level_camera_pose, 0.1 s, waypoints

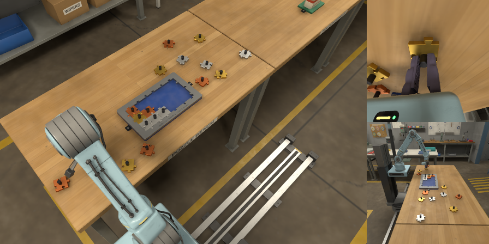R -353 1032 482, 1 100 0, -97 1 24, 13. Base. Camera 1060, 1 84 55, 100 -1 0
R412758370501600500403501524013 B500500500

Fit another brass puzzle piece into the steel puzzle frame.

R412755370501600500403501524000
